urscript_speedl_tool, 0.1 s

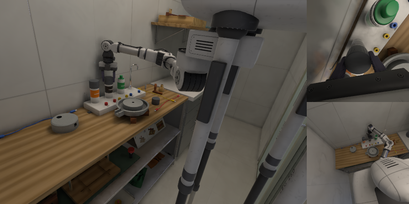R -271 358 1050, 0 100 0, 100 0 10, 58. Base. Camera 1325, 4 43 90, 100 -10 0

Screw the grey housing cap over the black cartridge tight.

speedl(in_tool([0.000, 0.000, 0.000, 0.00, 0.00, 0.00]), a=5)
rq_move(94)
set_base([0.000, 0.000, 0.00])
